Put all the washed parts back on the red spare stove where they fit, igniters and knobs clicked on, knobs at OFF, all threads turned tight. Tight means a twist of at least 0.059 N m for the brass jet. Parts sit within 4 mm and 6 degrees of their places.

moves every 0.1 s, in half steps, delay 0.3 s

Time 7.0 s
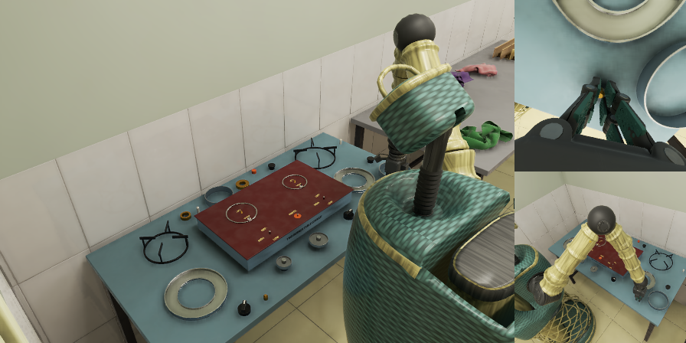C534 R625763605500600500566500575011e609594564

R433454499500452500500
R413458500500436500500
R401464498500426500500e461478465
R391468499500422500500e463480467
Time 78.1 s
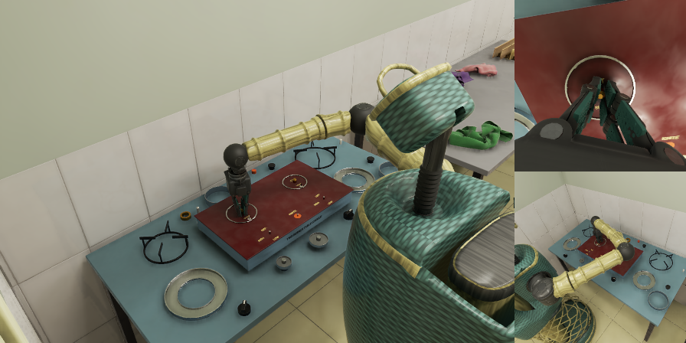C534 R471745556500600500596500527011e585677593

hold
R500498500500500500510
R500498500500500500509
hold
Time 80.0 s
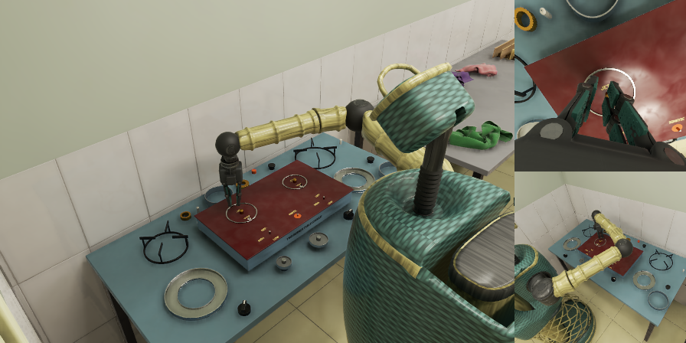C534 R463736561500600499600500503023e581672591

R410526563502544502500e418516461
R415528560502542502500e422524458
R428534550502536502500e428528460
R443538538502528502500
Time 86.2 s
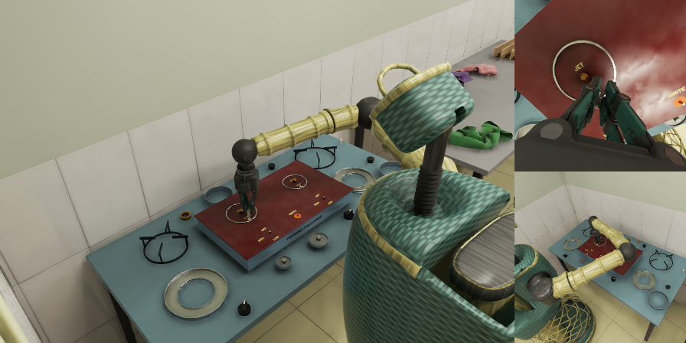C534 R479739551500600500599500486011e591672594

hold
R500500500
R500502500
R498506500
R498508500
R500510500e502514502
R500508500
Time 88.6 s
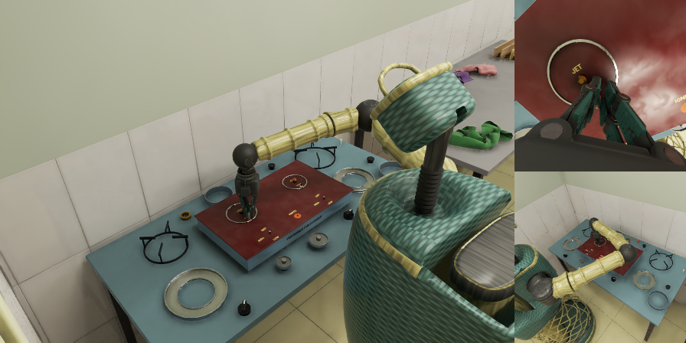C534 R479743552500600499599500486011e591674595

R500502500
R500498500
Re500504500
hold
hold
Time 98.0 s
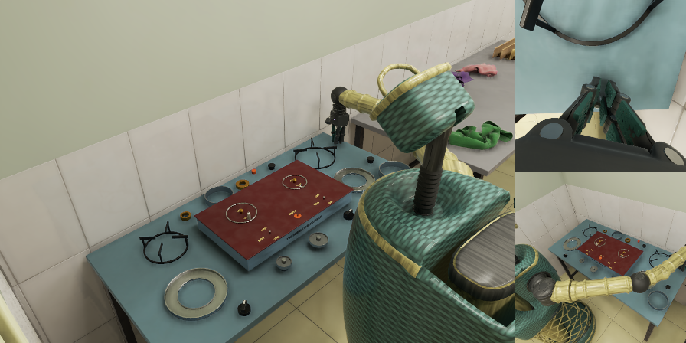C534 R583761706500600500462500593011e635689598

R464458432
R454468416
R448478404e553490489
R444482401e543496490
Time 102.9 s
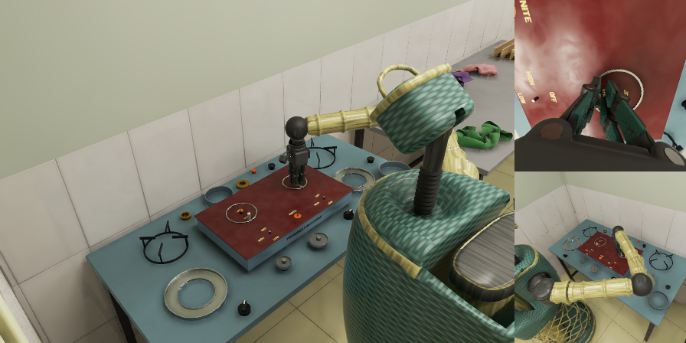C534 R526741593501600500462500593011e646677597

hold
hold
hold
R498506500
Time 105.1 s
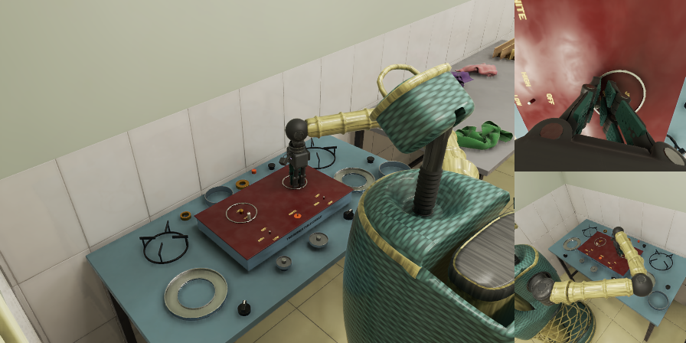C534 R526743594500600500462500593011e646677597

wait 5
R500498498500500500510
R500496498
hold
R498498500
hold
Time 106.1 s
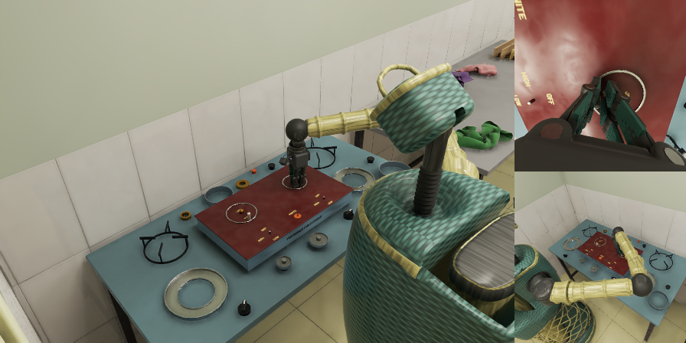C534 R526743593500600500462500593016e646677597

hold
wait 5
R500494498
R502484498
R504466497
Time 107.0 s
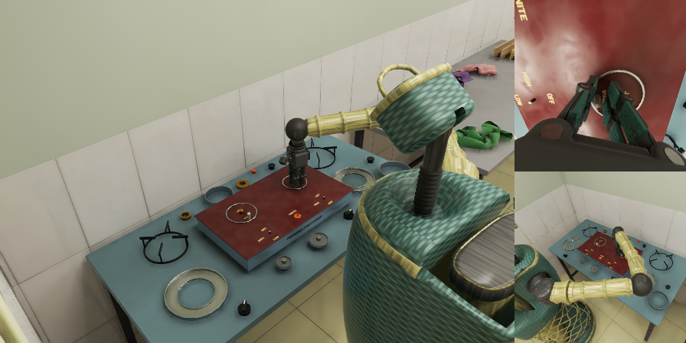C534 R526743594500600500462500593021e646677597

R509454495500498500500
R526454484500494500500e529488494
R546464471500490500508e549496489
R567484460500486500500e564496483
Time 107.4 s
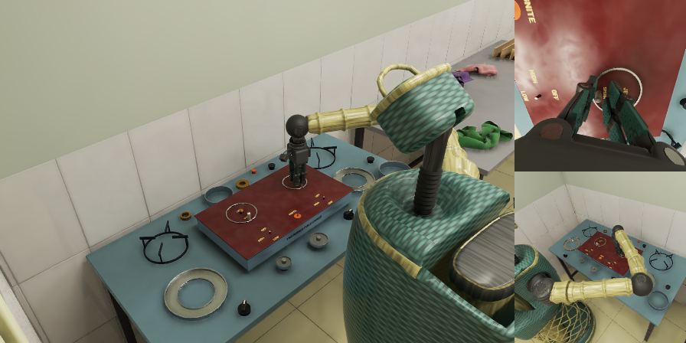C534 R526738593500600500462500592021e646675597

R584504452500482500500e584502476
R594514447500478500500e593514471
R597518444498478498500e596516466
R599520444498478498500e595512460
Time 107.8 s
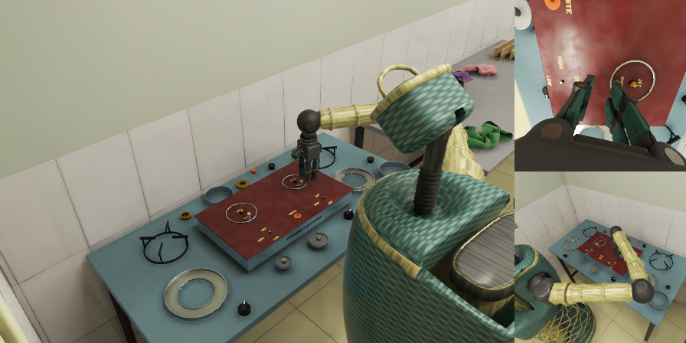C534 R538732587500600501454499589029e656673595

R595522444500478498500e591512457
R586524450500480498500e585516458
R573530458498484498500
R550540471498488500500
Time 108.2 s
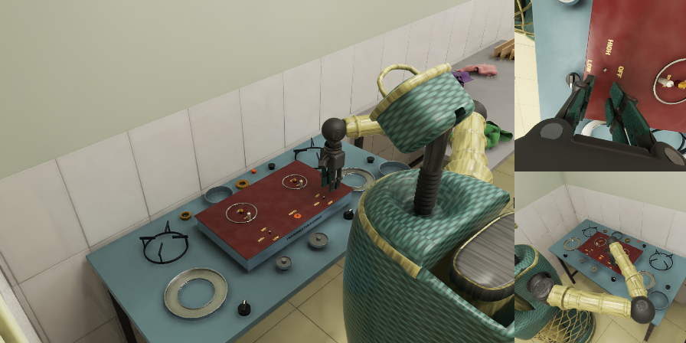C534 R559736576500600501440499580029e677676588

R531550479
R515546492500498498500
R504540497500498498500
R498526498
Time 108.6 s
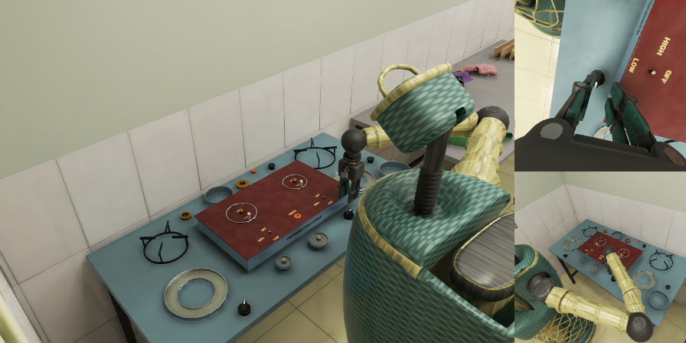C534 R573744568499600500432499573029e692679580

R500514498
R500508500
R500506500
R498504500
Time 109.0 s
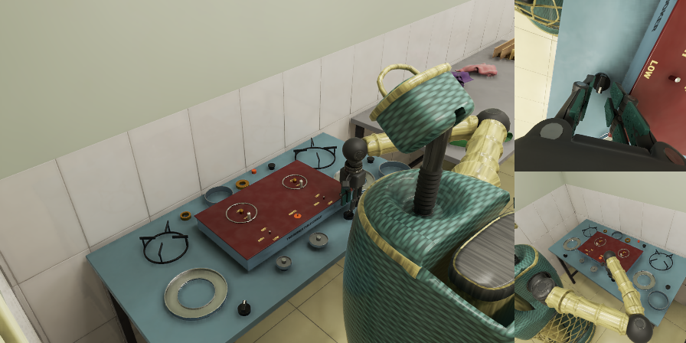C534 R574751567500600500431500572029e693681579

R500502498
hold
R500500498
hold
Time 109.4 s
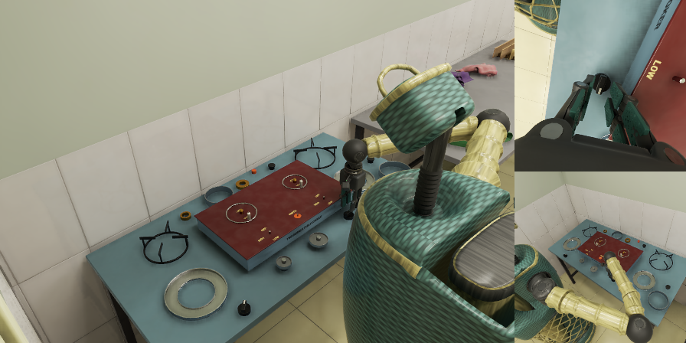C534 R574753567500600500431500572029e693681579

hold
hold
R500500500500500500495
hold
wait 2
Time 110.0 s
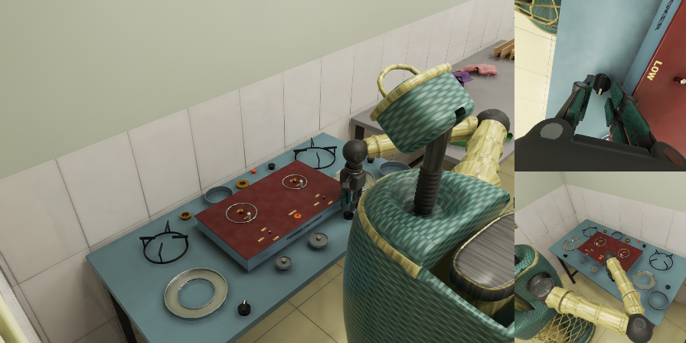C534 R575753567500600500431500572029e693682579

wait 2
R498502498
R496508499
R496520499
R496528499
R498530498
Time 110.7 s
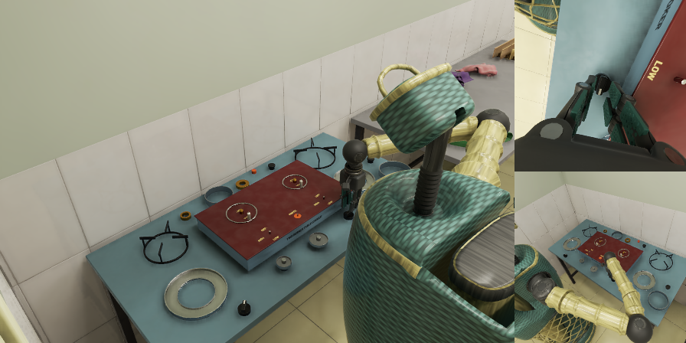C534 R574753567500600500431500572024e693682579

R500526500500498500500e498514500
R500518500
R500510500
hold
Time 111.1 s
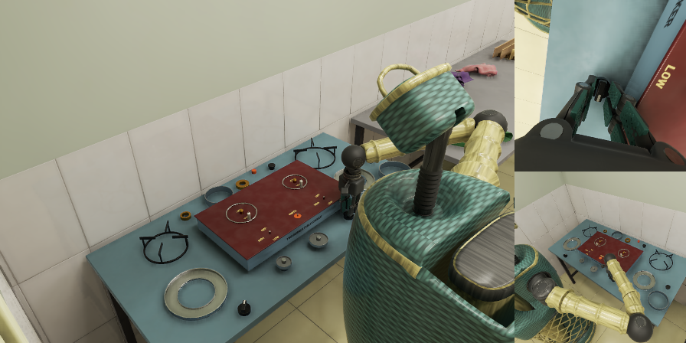C534 R574759567500600500431500572024e692683580

R498500498
R498500498500500500476
hold
hold
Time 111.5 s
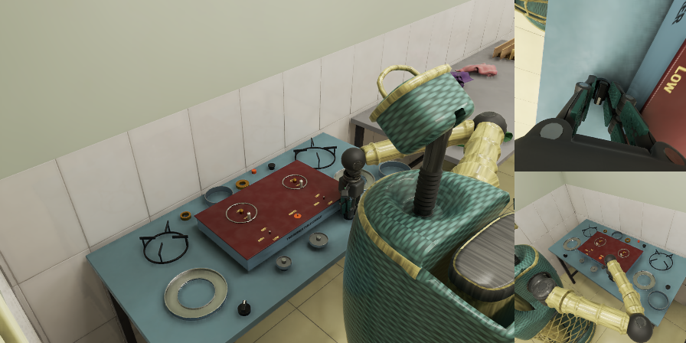C534 R574761567500600500430500572024e692684580

hold
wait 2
R500492500
R500482500
R500462498
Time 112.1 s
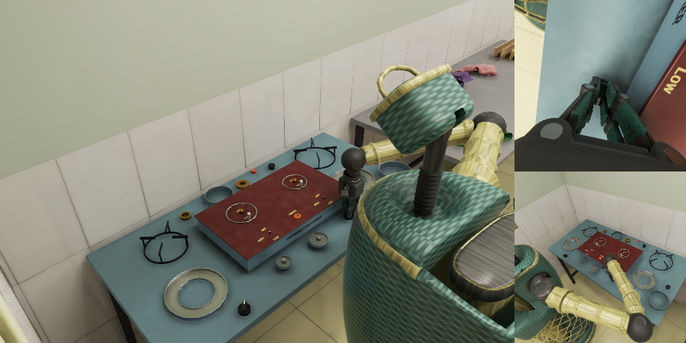C534 R574761567500600500430500572013e692685580

R498442498
R496426499500492500500
R490422499500480500500e494482503
R482434500500462500500
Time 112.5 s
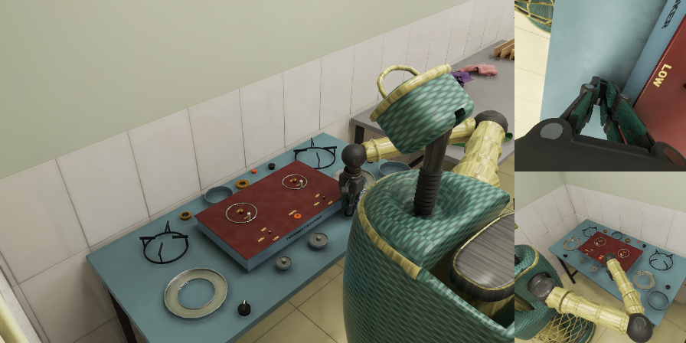C534 R574756567500600500430500572013e692683580

R474452502500446498500
R466464503500430498500
R462474499500422500500e459490522
R460476500500418500500e459492522
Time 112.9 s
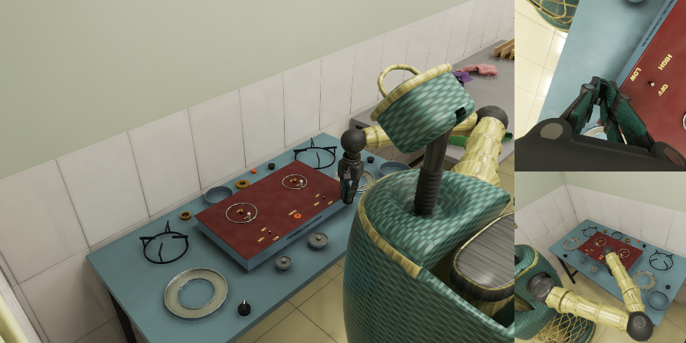C534 R571741567500600500417500556013e692679580

R462478501500418500500e461494522
R460478502500418500500e462492519
R462480501500418502500e464492517
R468488500500428500500
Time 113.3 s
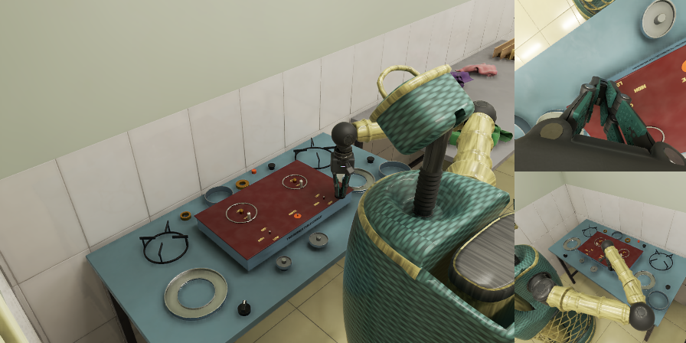C534 R563735567500600500400500501013e683676585

R472494502500442500500
R480510499500460500500
R488512500500476502500
R496512499
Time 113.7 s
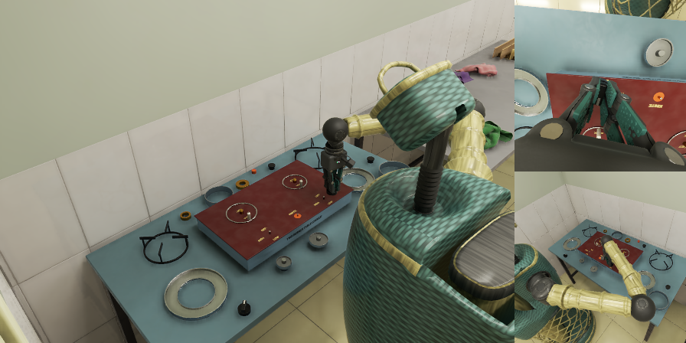C534 R556731568500600500415500447013e675674589

R500508500
R500508500
R500510498
R500510498
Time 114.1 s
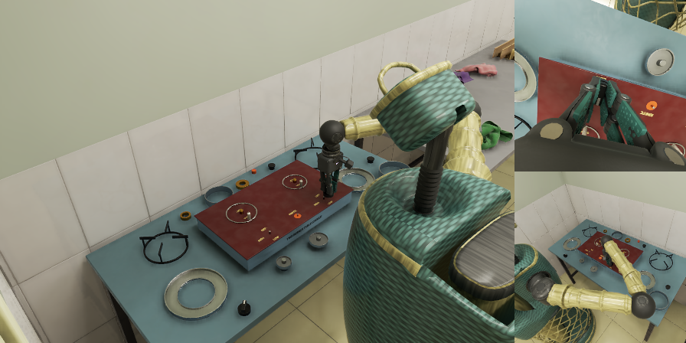C534 R554734568499600500425499434013e672674590

R500506498
R500504500
hold
hold
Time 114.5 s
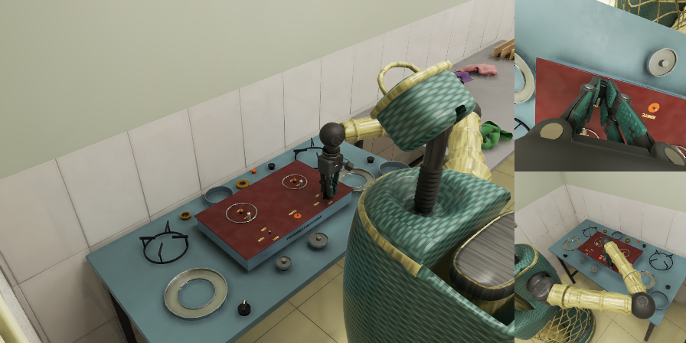C534 R554736568499600500424499435013e672675590

hold
R498500498
hold
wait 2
R495500505
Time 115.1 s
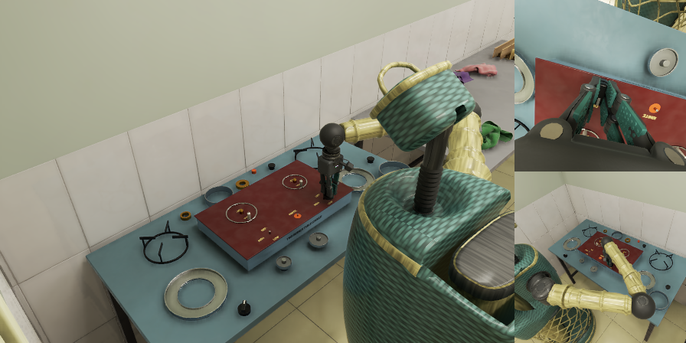C534 R554736568499600500424499435013e672675590

R488502512
R484504518
R484506518
R490508514
R495508505502498500500
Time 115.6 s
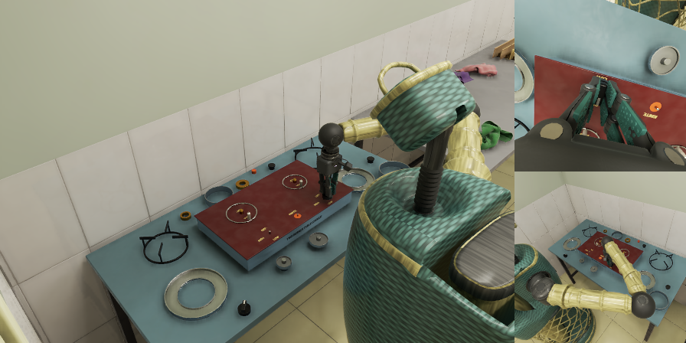C534 R552737569499600500424499435013e671675590

R498510500
R498512500
R500512500
R500512498
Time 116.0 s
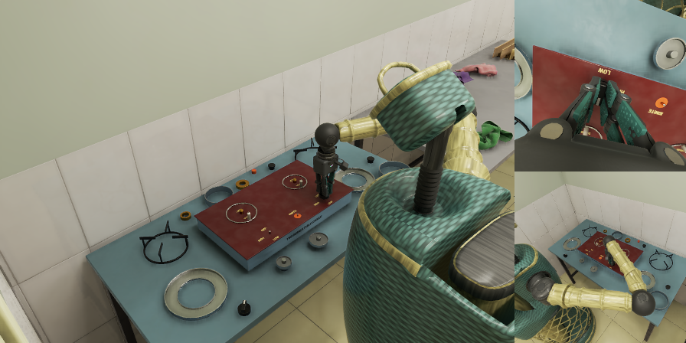C534 R550738572500600500425500434013e669675591

R500512498
R498510498
R498506498
hold
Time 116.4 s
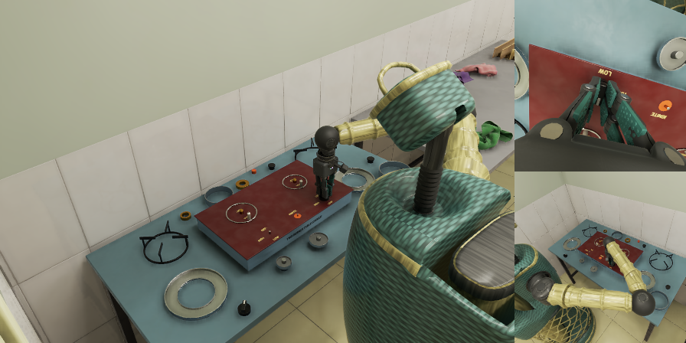C534 R550741572500600500425500434013e669676591

hold
R500510498
R500514498e500514500
R500518498
R500524500
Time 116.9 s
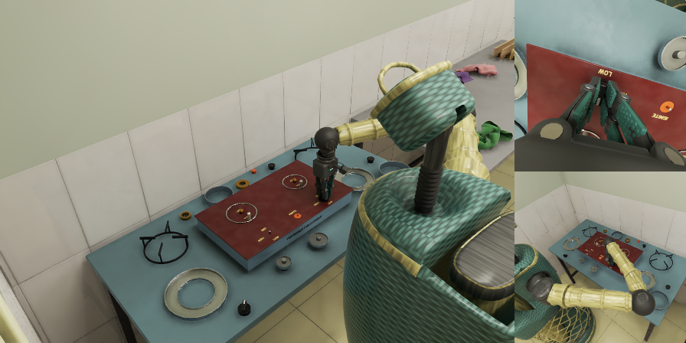C534 R550742572500600500425500434013e668676591

R500526498
R500530498
R500532498
hold
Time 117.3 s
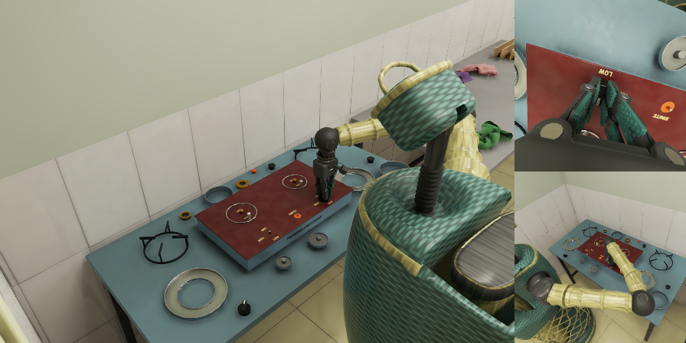C534 R550742572500600501425500434013e669677591

hold
R500520498
R500510498
R500504498
R500498498
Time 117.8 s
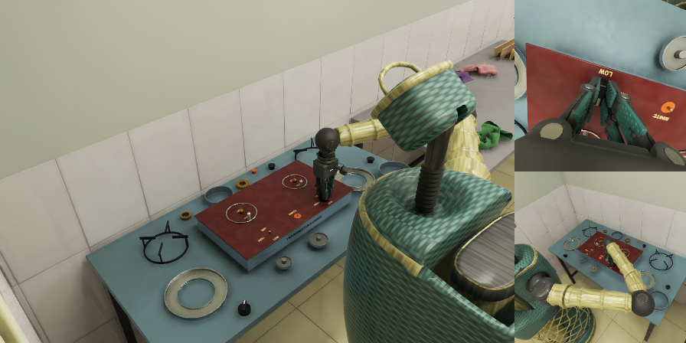C534 R550742572499600501425500434013e669677591

R500496498
hold
hold
R500498498500500500500
hold
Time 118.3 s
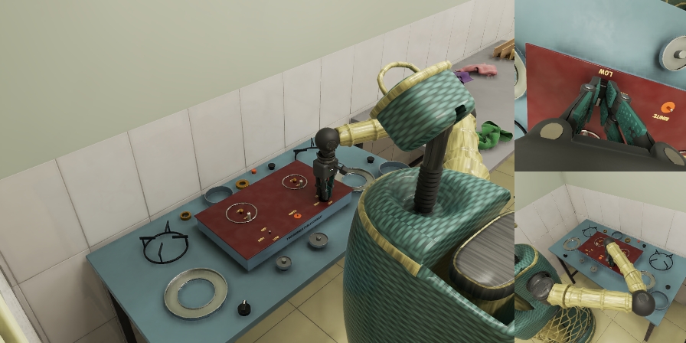C534 R550742572499600501425500434013e669677591

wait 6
R500498498500500500510
hold
R500496498498500498500
hold
hold
hold
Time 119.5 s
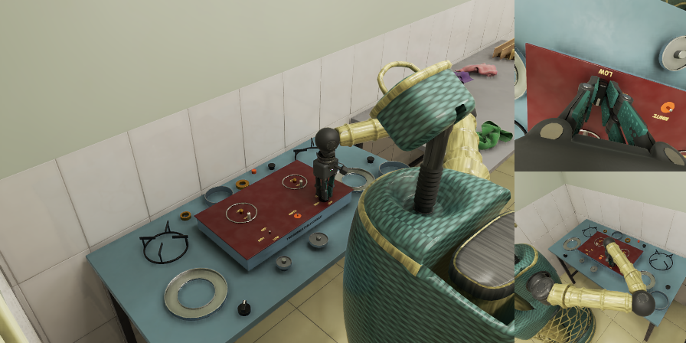C534 R550742572499600501425500434023e669677591

R500498500e500508498
R500490500
R498480498500502500500
R493462491
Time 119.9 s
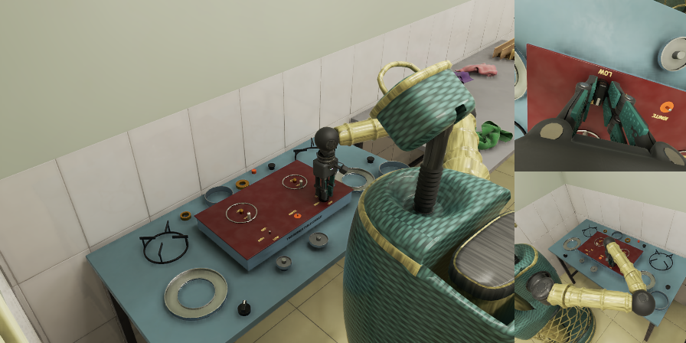C534 R550742572500600500425500434023e669676591

R485456476500504500507
R467464454500510500500e458484514
R452484432500514498500e435490523
R442500417500516498500e413496526
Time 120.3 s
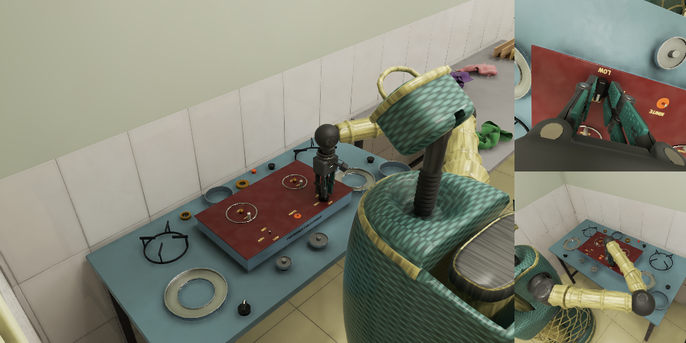C534 R550738572500600500424500435023e668676591

R437508410500518500500e407496525
R434510404498520500500e396492523
R434512404498520500500e385498518
R434512404500520500500e383498514
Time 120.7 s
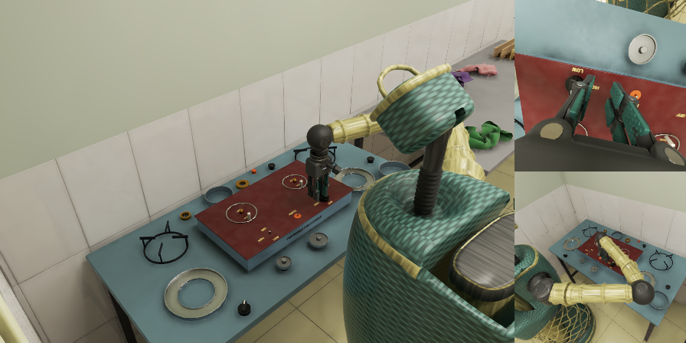C534 R541733558500600501419501442030e655673595

R434512406500520502500e384498508
R436510406498518502500e381500500
R434510404498518500500e374500495
R434512404500520500500e369504488
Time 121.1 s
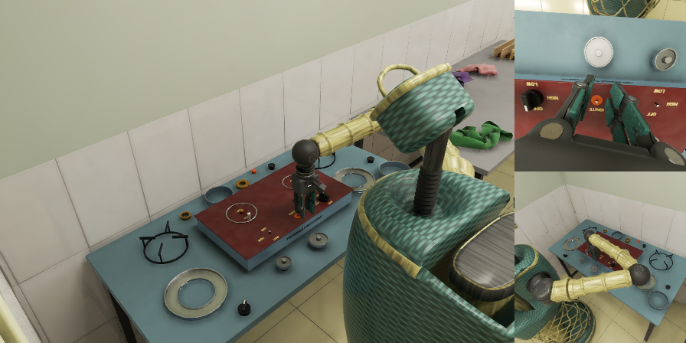C534 R527736537501600500411501455030e630672598

R434512404500520500500e372502481
R436512406498520502500e377502473
R437512408498520502500e383506470
R437510408500518502500e379506460
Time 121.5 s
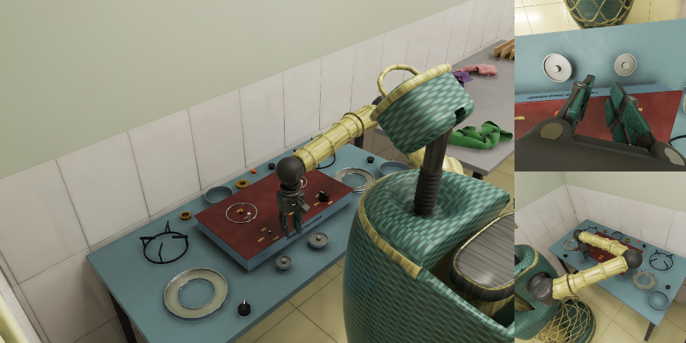C534 R514738517501600501405501468030e602672597

R434510406500518500500e378508452
R434512404498520500500e384508448
R436510406498520502500e394508446
R437510408498518502500e397512440
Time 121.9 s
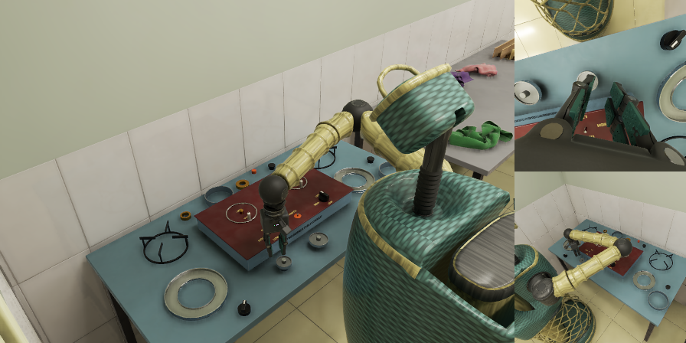C534 R501741497500600501402500482030e576672589

R437514408500518502500e400510435
R442520417500518500500e415514441
R454526434498514500500e434520449
R472532457498508502500e459522467
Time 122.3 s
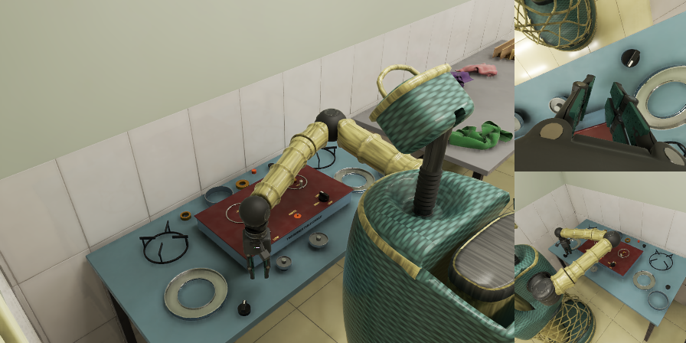C534 R487743476500600500400501497030e551674576

R485536480500504502500e477522481
R495530495
R500520498
R500510502
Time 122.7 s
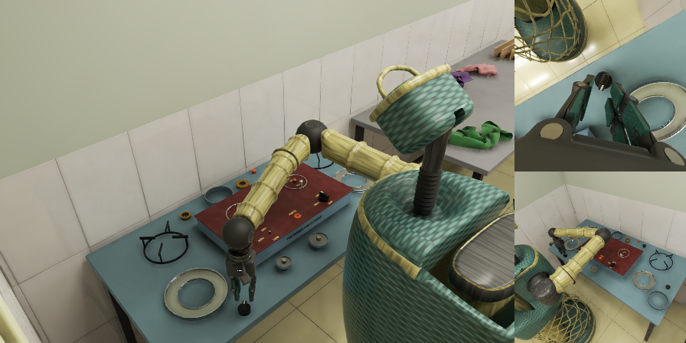C534 R477749461501600500400501507030e536677565

R500506502
R500506500
hold
hold
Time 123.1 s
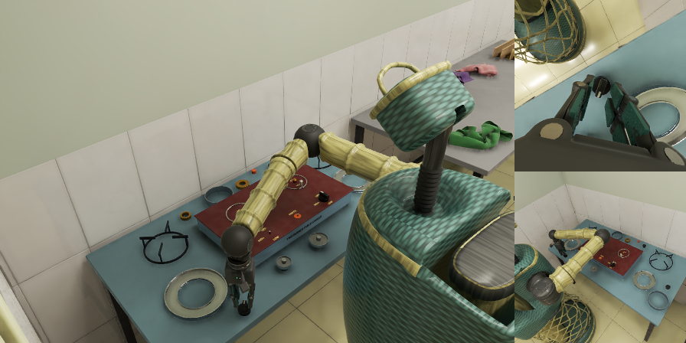C534 R477753460500600500400500508030e535680564

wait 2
R498508502500504500500
R499516504500508500500
R499524504500508500500
R498528502500506500500
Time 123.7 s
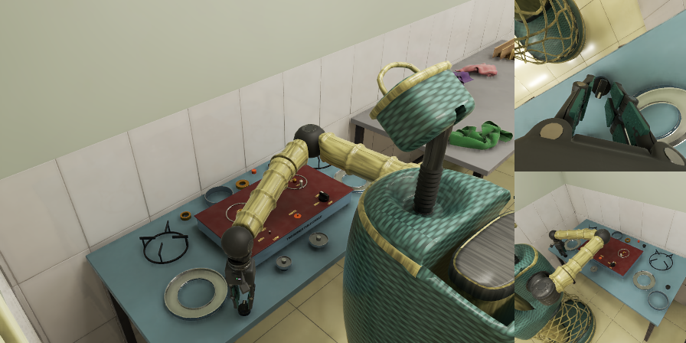C534 R477754460500600500400500508030e535680564

R498526500500504500500e500520500
R500516500e502520502
R500508500e503506504
R500502500e500500500
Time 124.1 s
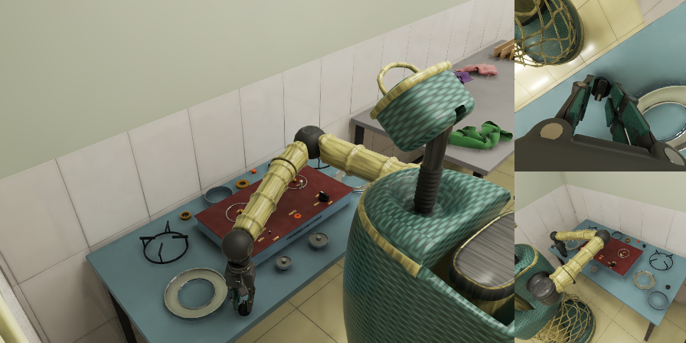C534 R476759461500600500401500513030e535682564

hold
R498498500500500502470
hold
hold
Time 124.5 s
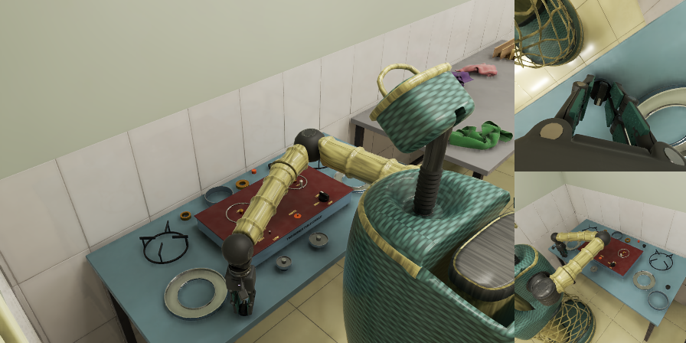C534 R476762461500600500401500514030e535685564

hold
hold
hold
R502492502e505504505
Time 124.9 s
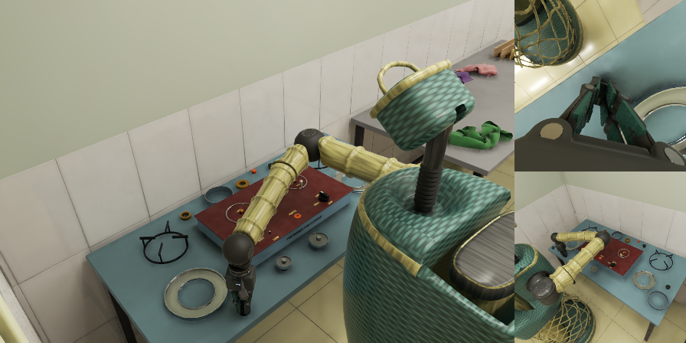C534 R476761461500600500401500514013e535684564

R505486507500498500500
R512474525500490498500
R518460544500482498500
R527454565500474500500e559470546
R536450582500466500500e579470558
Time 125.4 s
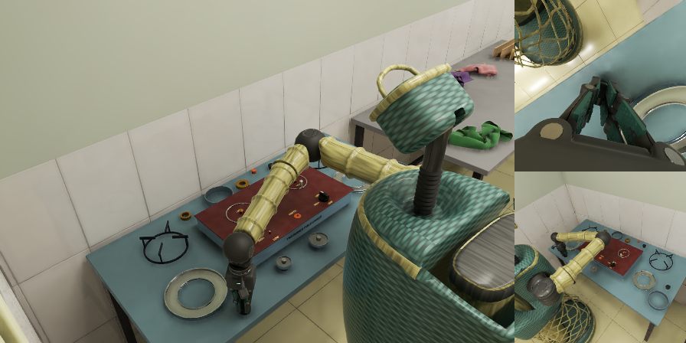C534 R477760461499600500401499513013e536685565

R541450593500462500500e589468558
R542450595500462498500e595468557
R540450595502462498500e596472553
R541454593502462498500e595474545
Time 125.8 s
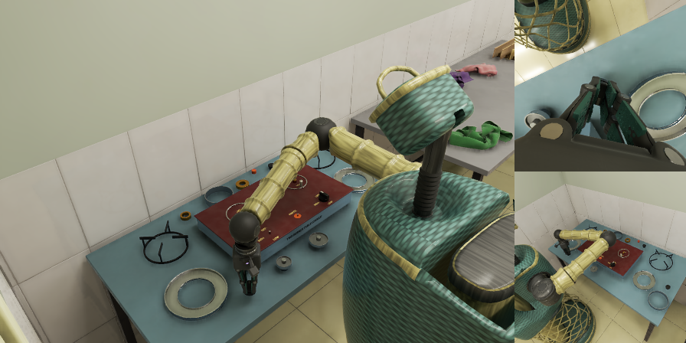C534 R482751475499600500400499494013e548678574

R539452593502462500500e596472539
R539450593500462500500e600478537
R539454590500462498500e595482531
R536462584502466498500e586484524
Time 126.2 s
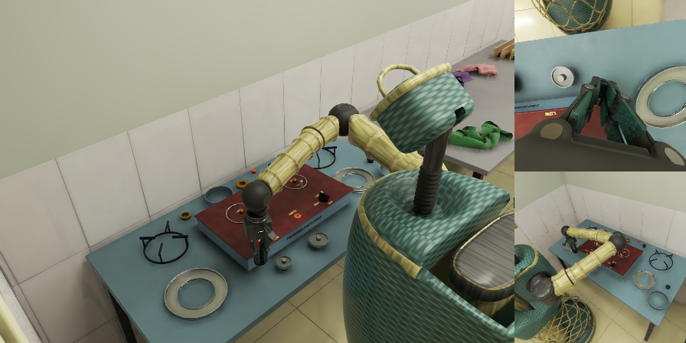C534 R490740495500600500406500466013e569672586

R527480567502472500500e569492517
R518498546500480500500e548502511
R510516525e521512505
R503526510502496500500e506516503
